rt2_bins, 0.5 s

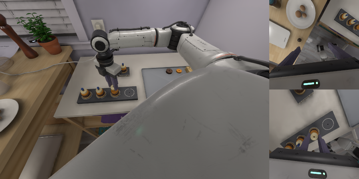R 462 -187 92, 0 0 -100, -98 -22 0, 34. L 428 241 317, 0 0 -100, 0 -100 0, 128. Base. Head -42 53. Camera 125 -50 517, 45 -40 -80, -67 -74 0

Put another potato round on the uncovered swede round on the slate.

0 128 128 119 128 128 128 191 128 128 128 128 128 128 0 128 128 128 128 128
